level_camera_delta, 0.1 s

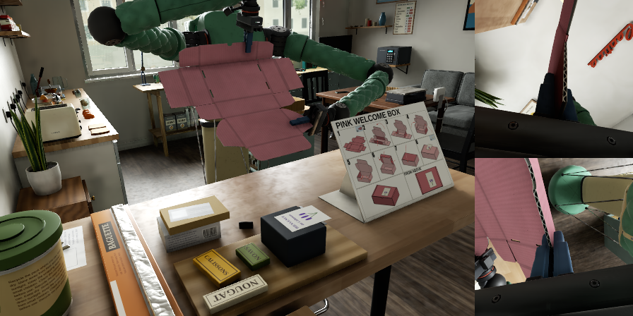R 34 67 1327, -11 97 20, -47 -23 85, 2. L 179 316 1135, -88 1 -48, 20 -90 -38, 2. Base. Camera 526, -2 36 93, 100 5 0

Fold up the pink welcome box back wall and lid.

R500547500501501501498 L513490470473501486498 B500500500
